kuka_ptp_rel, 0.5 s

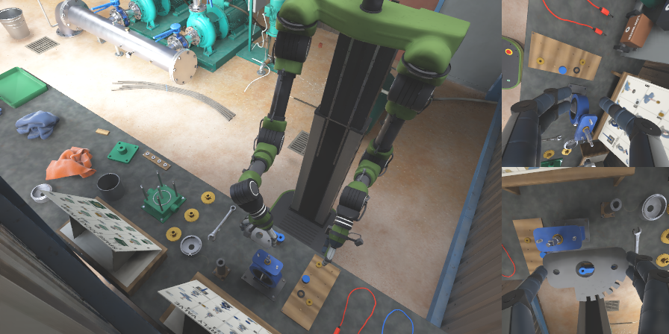R joints -15 28 85 39 -97 115, 607 -3 1104, 1 1 -100, 0 -100 -1, 113, tips 0 -64 146, 12 65 147, -12 66 147. L joints 1 -7 124 -8 -58 -167, 540 240 1104, 34 0 -94, 92 20 33, 39, tips 0 29 145, 12 -28 146, -12 -28 147. Torso joints 805. Base. Camera 1097 242 2207, -53 -32 -79, -55 83 3

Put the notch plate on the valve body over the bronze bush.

R: PTP_REL {A1 0.04, A2 -0.03, A3 0.06, A4 0.03, A5 -0.03, A6 -0.02}
R: GRIP(97.7)
L: PTP_REL {A1 -0.08, A2 -0.01, A3 0.03, A4 -0.09, A5 -0.02, A6 0.07}
L: GRIP(39.5)
SET_base({forward 30.7, left 68.6, turn_left -2.55})
